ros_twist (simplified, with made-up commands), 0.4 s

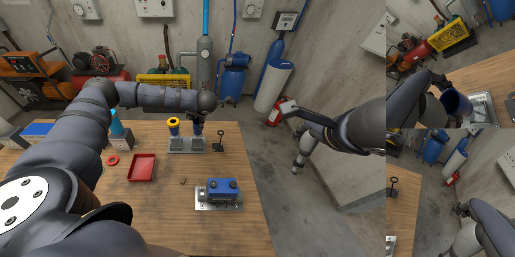R 445 -96 346, 0 0 -100, 100 0 0, 96, tips 15 -12 123, 21 106 124, 4 106 125, -13 107 122, -28 104 102. L 565 251 187, 0 0 -100, -68 -74 0, 44, tips 15 -17 124, 24 -76 125, 6 -75 125, -10 -40 63, -21 -39 57. Base. Camera 121 38 665, 61 33 -72, 47 -88 0

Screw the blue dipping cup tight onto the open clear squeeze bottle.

right_twist: {linear: {x: 0.000, y: 0.000, z: 0.000}, angular: {x: 0.00, y: 0.00, z: 0.00}}
right_gripper: {position: 0.096}
right_thumb: {thumb_x: 0.000, thumb_y: 0.000, thumb_z: 0.000}
right_index: {index_x: 0.000, index_y: 0.000, index_z: 0.000}
right_middle: {middle_x: 0.000, middle_y: 0.000, middle_z: 0.000}
right_ring: {ring_x: 0.000, ring_y: 0.000, ring_z: 0.000}
right_little: {little_x: 0.000, little_y: 0.000, little_z: 0.000}
left_twist: {linear: {x: 0.001, y: -0.003, z: 0.000}, angular: {x: -0.01, y: 0.02, z: -1.63}}
left_gripper: {position: 0.029}
left_thumb: {thumb_x: -0.001, thumb_y: -0.005, thumb_z: 0.001}
left_index: {index_x: 0.000, index_y: 0.003, index_z: 0.000}
left_middle: {middle_x: 0.000, middle_y: 0.003, middle_z: 0.000}
left_ring: {ring_x: 0.000, ring_y: -0.001, ring_z: -0.008}
left_little: {little_x: 0.001, little_y: 0.000, little_z: -0.005}
cmd_vel: {linear: {x: 0.000, y: 0.000}, angular: {z: 0.000}}
